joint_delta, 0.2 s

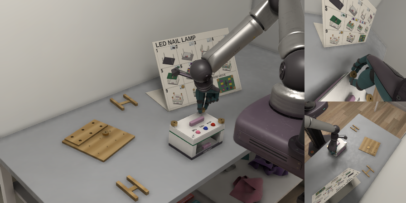R joints 48 73 51 115 62 -75 -37, 470 -122 110, 0 0 -100, 36 -93 0, 21, tips 15 28 124, 24 64 125, 7 65 125, -10 40 66, -21 39 60. Torso joints 814. Base. Camera -356 961 891, 62 -61 -49, -69 -73 3

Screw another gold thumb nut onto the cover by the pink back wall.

R468533531420632409617483t501511497i499495499m499495498r500500497l500500497 B500500500
